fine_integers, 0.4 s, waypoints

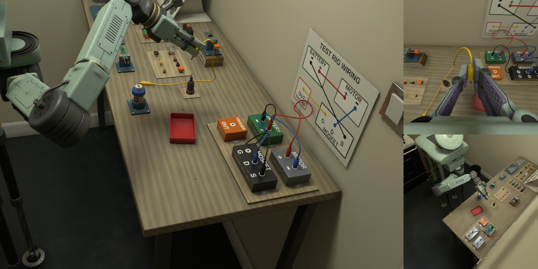R 702 -45 243, 80 1 -60, 2 -100 2, 10. Base. Camera 357 -1057 811, 28 72 -64, 95 -29 9
70168,-4498,24314,28055,425,13996,1026,0,0,0

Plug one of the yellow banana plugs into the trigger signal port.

74987,-11481,22216,25316,169,18607,46,-7,-5,0
